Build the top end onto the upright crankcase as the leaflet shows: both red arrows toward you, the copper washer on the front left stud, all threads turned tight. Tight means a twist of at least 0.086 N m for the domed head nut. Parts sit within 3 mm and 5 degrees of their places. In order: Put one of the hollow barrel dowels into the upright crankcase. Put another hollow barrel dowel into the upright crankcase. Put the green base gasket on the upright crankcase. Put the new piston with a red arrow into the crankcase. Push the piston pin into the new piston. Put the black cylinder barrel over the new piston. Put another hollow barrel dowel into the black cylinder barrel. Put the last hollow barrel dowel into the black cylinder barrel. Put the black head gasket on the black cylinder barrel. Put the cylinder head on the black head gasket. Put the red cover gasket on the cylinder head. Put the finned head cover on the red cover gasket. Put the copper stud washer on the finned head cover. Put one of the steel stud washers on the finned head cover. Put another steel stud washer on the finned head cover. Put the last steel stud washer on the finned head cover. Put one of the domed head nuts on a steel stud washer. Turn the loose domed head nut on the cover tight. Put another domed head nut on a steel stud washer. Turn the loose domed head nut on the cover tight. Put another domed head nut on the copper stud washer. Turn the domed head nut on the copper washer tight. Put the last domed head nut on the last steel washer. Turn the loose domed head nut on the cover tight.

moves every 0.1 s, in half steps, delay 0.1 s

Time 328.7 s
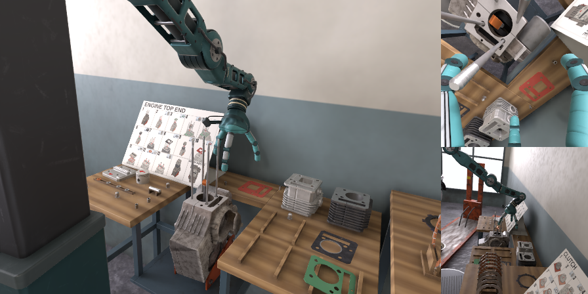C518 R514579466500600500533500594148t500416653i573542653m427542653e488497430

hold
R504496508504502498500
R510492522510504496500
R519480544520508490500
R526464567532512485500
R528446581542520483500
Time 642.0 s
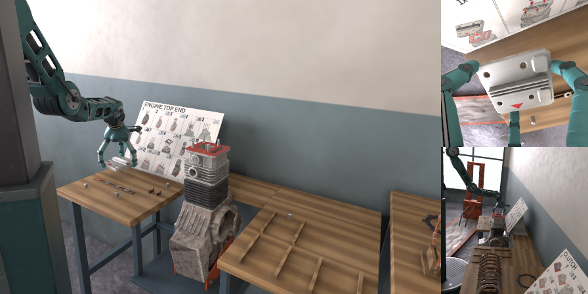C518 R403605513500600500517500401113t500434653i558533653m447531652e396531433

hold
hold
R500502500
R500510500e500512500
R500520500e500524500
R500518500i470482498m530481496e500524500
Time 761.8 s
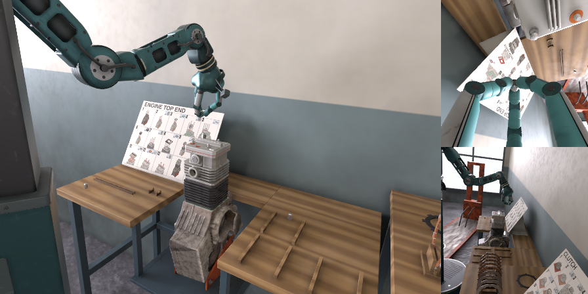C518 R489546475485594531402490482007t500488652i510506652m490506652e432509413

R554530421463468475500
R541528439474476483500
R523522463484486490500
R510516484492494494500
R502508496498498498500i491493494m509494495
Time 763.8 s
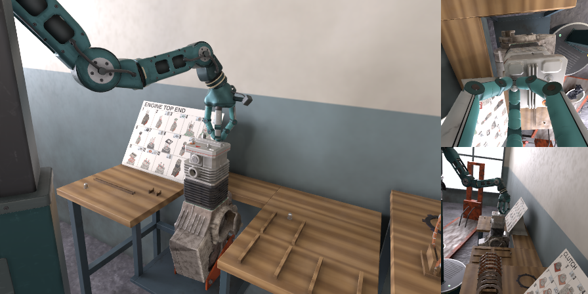C518 R502558456500600500410501457007t500488652i510506651m490506652e433510409

Ri491493495m508493495
R500500500500504500500t500508497i490492494m510492494
R500498500500520500500t500508496i489491492m511492493
R500496500500542500500i488491492m511491493
R500496500498572500500t500509496i489491493m511491493
R500496502500598500500i489492493m511491493
R500498502500612500500i489492493m511491493
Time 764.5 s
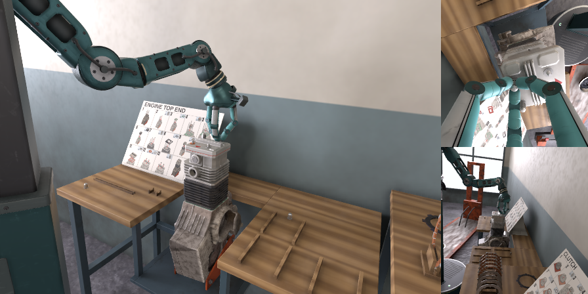C518 R502558456500600500401500485007t500488652i510506651m490506652e433509412

R500498500502616500500i489491493m511491493
R498496500504614496500i489491493m511491493
R498496500508614492500i489491493m511491493
R498496500514614490500i489491492m511491492
R498496500518616490500i489491493m511491493
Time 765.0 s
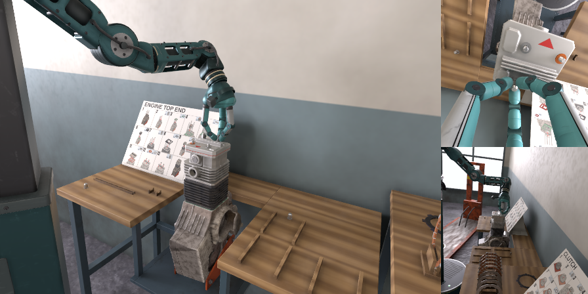C518 R502558456503600502435500576007t500488652i510506652m490506652e439496423

R498496498522616492500t500509495i489491493m511491493
R498494498524614495500i489491493m511491493
R500494500526612499500i489492493m512491492
R500494500526612503500i489491493m512491492
R500494500526612505500i489491493m512491492
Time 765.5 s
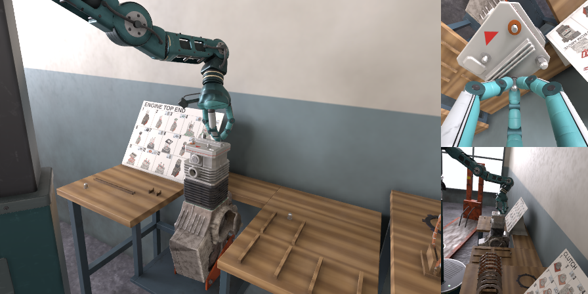C518 R501558456516598511531484594007t500488652i510506652m489506652e447485425

R500496500526610509500i489491493m511491492
R500496500522612515500i489491492m511491492
R502496500520612520500i489491492m511491492
R502496500516612522500i489491492m511491492
R502498500512612522500i489491492m511491492
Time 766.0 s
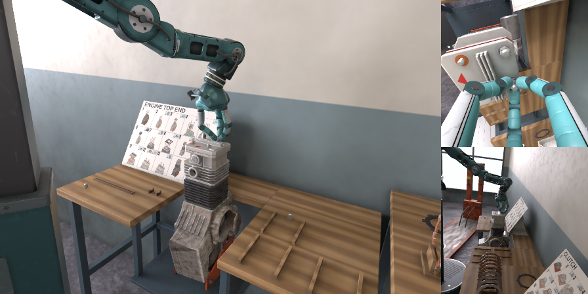C518 R502558456519598512596479520007t500488652i510506652m490506652e453484418

R502498502507612524500i489491492m510491493
R502498502505612524500i489491492m510491493
R502498502501614522500i489491492m510491493
R502500502498614518500i489491493m511491493
R500500502498616512500i490492493m511491493
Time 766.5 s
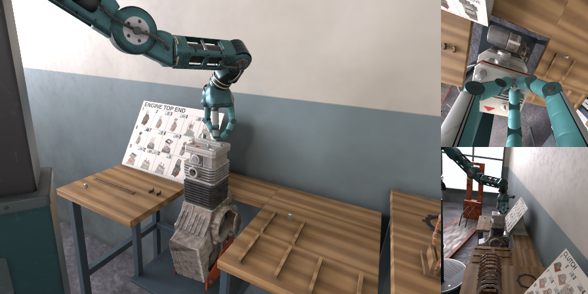C518 R502558456506600503569498428007t500488652i510506651m490506651e452491411

R500500500498614508500i490492494m511491493
R500500500500614504500i490492494m511491493
R500500500500614500500i490492493m511491493
R498500500500614498500i490492493m511490493
R498500500502606498500i490492493m511490492
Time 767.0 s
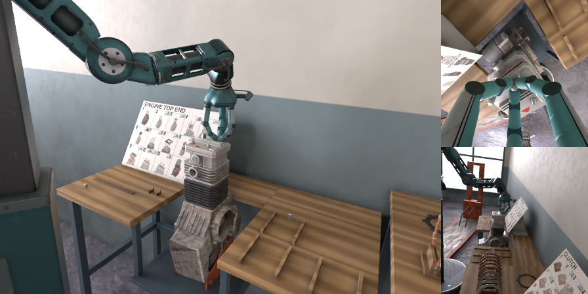C518 R502558456500600499473499404007t500488652i510506651m490506652e440506406

R500498502502570498500i490492494m511490493
Ri490491493m511490493
R500498502500504500500i490491493m510490493
Ri490491493m511490493
Rt500507497i492493495m508493495
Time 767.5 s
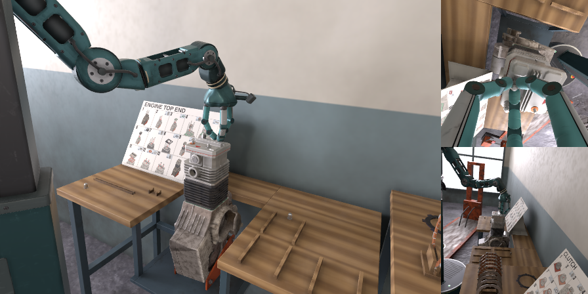C518 R502558456501600500429501429007t500488652i510506651m490506652e434510407

R500498500500498500500t500502499i497498499m503497499
R500498500500490500500t500499500i501500500m499500500
R500498500500452502500t500499500
R500498500498410502500t500498499i501501499m499501499
R500498500500388500500
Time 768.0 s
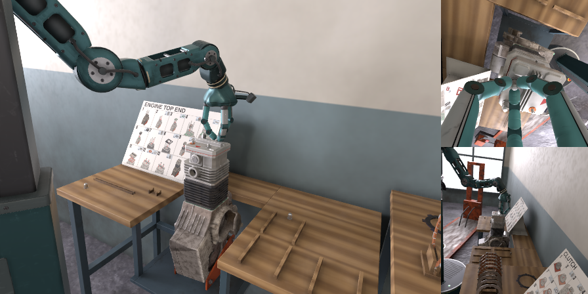C518 R502558456500600500440500420011t500486652i512507652m488507652e436509407

R502500500500384500500m499501500
R502500498502384498500
R500498500502384494500
R498498500504384488500t500499501i501501501
R498498500504384484500
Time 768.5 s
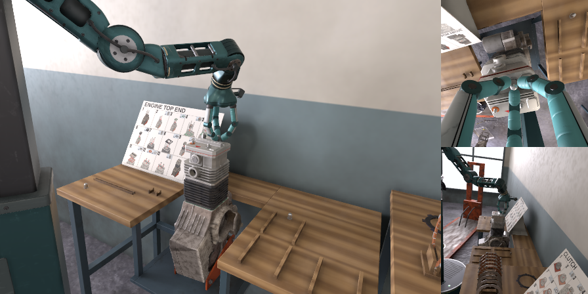C518 R502558456502600500537499407013t500485651i512507651m487507652e448497408

R498498498502386480500m499501500
R498498498499386478500
R496498500495386476500i501501500
R496498500491386476500
R496498502485388476500t500499500
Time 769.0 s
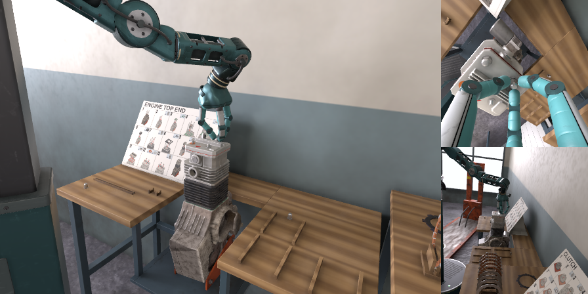C518 R502557456515598510598486483015t500484652i514508652m486508652e454486414

R500498500482388480500
R500498502480388484500
R500498502476388487500
R500500502474386491500
R500502502474386495500
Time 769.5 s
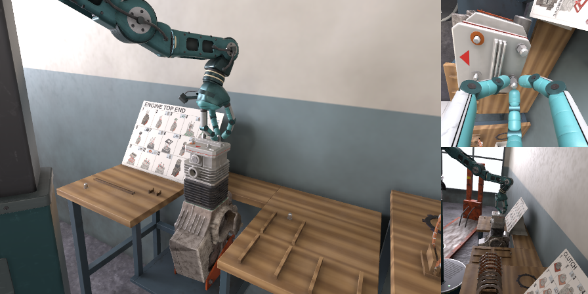C518 R502557456519597514562477575017t500483652i514508652m486508652e450484422

R500500502474388501500
R500502500474386503500
R502500502478386506500
R500502500480386508500
R502500500484384508500
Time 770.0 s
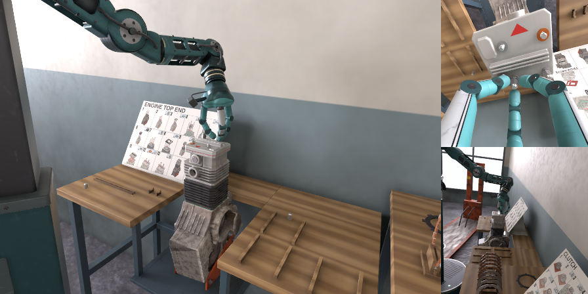C518 R502557456507600506466497594017t500483652i514508652m486508652e443490425

R500502498488384506500
R500502498494386504500
R498500498498394500500
R500500498500430498500
hold
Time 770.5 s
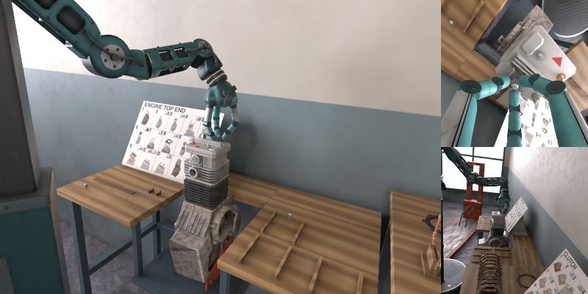C518 R502558456500600500402500521017t500483652i514508652m486508652e435505417

R500500500500496500500
hold
R500500500500494500500t500502500i498499500m501499500
R498500500500464502500t500504500i496498500m503498500
R498500498500434500500t500504500
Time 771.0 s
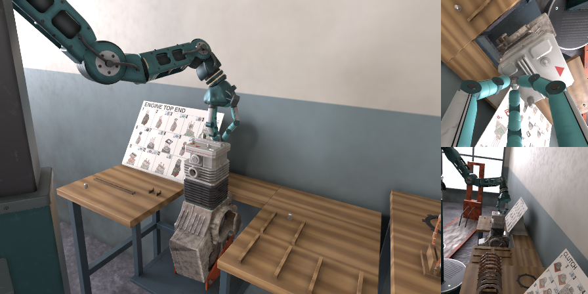C518 R502558456501600500400501507016t500483652i514508652m486508652e434507415

R500502498500432500500t500504500i501500500m503498500
R500502498500448500500t500499500i501500500m504498500
R500504500500468500500t500503498i494497497m504497497
R500504500500490500500t500507496i490494495m508495495
R500502498500540500500t500509496i488493494m510494494
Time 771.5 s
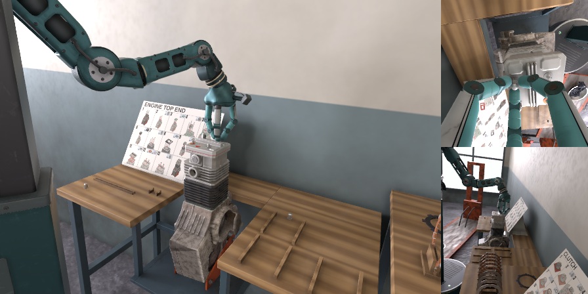C518 R502558456500600500408500461011t500486652i513507652m489506653e433510410

R500500500500588500500t500507497i491495495m508495495
R500500500500614500500m509495495
R500500500500618500500t500508496i490494495m510494494
R500500500502618498500t500509496i489494494m511493494
R500498500506618496500t500510495m512493493
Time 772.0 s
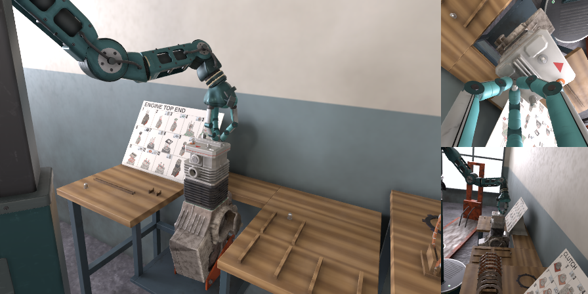C518 R502558456500600500405500530008t500487652i510506651m490506651e435504418

R498498500510618492500i489493493
R498498500516618490500
R498498498520618490500
R498496498524616493500
R498496498526616497500
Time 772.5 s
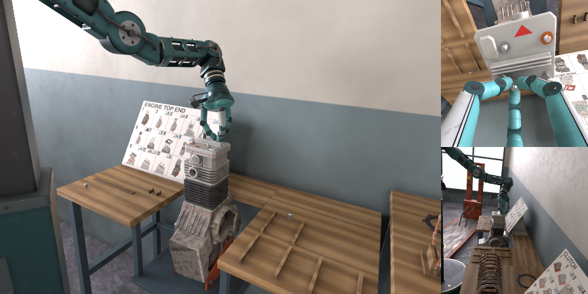C518 R502558456510599507480495598008t500488651i510506651m490506651e443489426

R498496498526616499500
R500496500526616505500
R500496500526614509500t500509496m512492492
R500496500524614513500i489494494m512492492
R502498500520614518500m512491492
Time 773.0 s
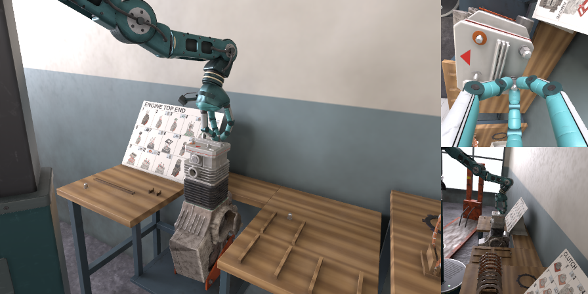C518 R501558456520597513573476564008t500488651i510506651m489506652e450484421

R502498500516616522500m512491492
R502498500515616524500m512491492
R502500500511616524500m512491492
R504500500505616524500m512491493
R502500502501618522500m511492493
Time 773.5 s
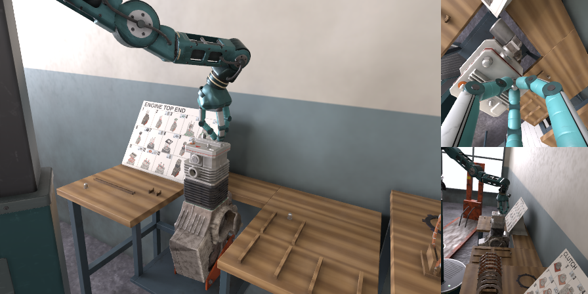C518 R502558456513599508594490466007t500488652i510506651m490506651e454487413

R502502502498618520500m511491493
R502502500498618514500m511491492
R500502500498618510500m512491492
R500502500500618504500m512491492
R498502500500618502500m511491492
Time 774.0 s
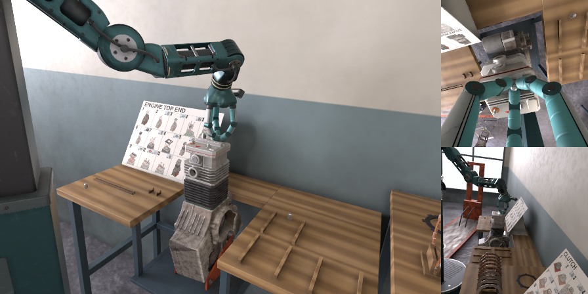C518 R502558456501600499517499401007t500488652i510506651m490506651e446500408

R498502500500618500500m511491492
R498502500500610498500m511491492
R500500500502572498500t499509495m511491492
Rt499509495m511491492
Rt499509495m511490492
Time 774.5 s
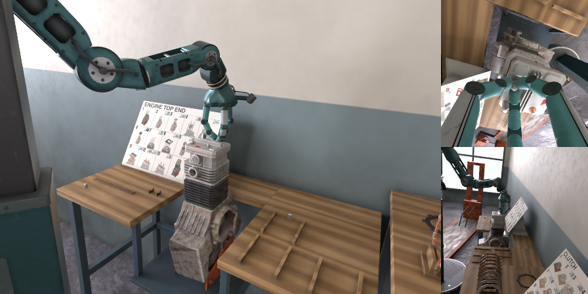C518 R502558456500600500431500428007t500488652i510506651m490506651e435510407

Rm511490493
Rt499507497i492496496m509493495
Rt500502499i497499499m503497498
R500500500500490500500t500499500i501500500m500500499
R500498500500452500500t500499500i501501500m499501500
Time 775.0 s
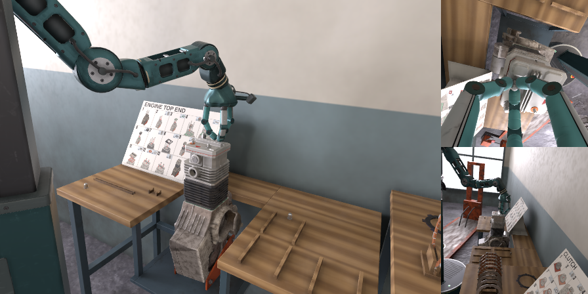C518 R502558456500600500430500429008t500488652i510506652m489506651e435510407

R500498500498410502500t500498500i501501500m499501500
R500498500500388502500
R500498500500384500500
R500498500502386496500i500500499
R500498500504384494500t500501499
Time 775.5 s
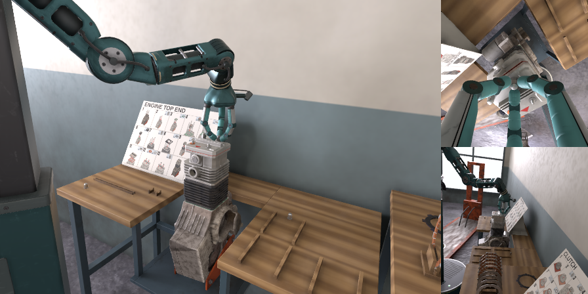C518 R502558456500600499496499400013t500485652i512507652m487507651e443504407

R500500500504384490500
R500498500504386484500m501500500
R498498498501384478500
R498498498499384476500
R496498500495386476500
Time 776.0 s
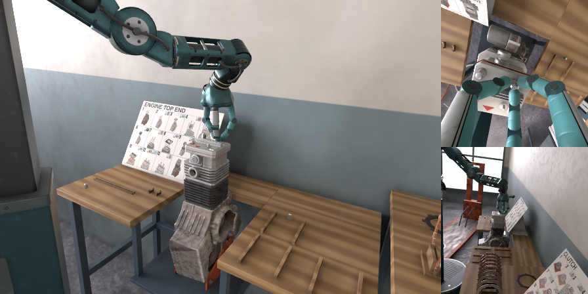C518 R502558456510599506584495445013t500485652i512507651m488507652e453490412

R496498500491388476500
R498498500486386478500
R500498500482388480500t500499500m499500500
R500498502478388483500i501500501
R498500502476388487500
